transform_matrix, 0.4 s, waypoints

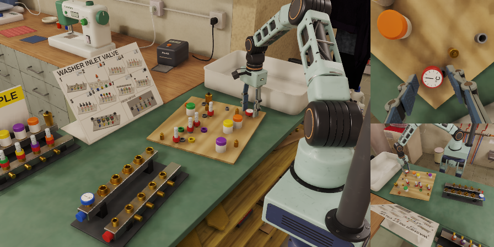R 461 -418 45, 0 0 -100, 96 -29 0, 54. Base. Camera -152 758 765, 54 -66 -52, -78 -63 -1
matrix: 0.293 0.956 -0.002 0.461 0.956 -0.293 0.005 -0.418 0.004 -0.003 -1.000 0.045; gripper: 0.054
base: 0.000 0.000 0.000

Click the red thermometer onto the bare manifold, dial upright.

matrix: 0.293 0.956 -0.001 0.461 0.956 -0.293 0.004 -0.418 0.004 -0.003 -1.000 0.045; gripper: 0.014
